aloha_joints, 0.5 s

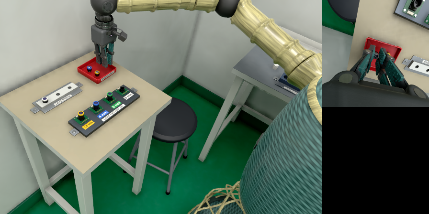R joints 100 21 85 82 100 90 -122, 826 29 861, 0 0 -100, -4 100 0, 13. Torso joints 452. Base. Camera 230 625 1480, 33 -63 -71, -80 -59 15
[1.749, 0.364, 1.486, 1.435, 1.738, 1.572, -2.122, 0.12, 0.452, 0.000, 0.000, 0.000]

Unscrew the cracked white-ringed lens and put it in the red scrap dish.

[1.725, 0.368, 1.469, 1.446, 1.719, 1.543, -2.117, 0.21, 0.452, 0.000, 0.000, 0.000]
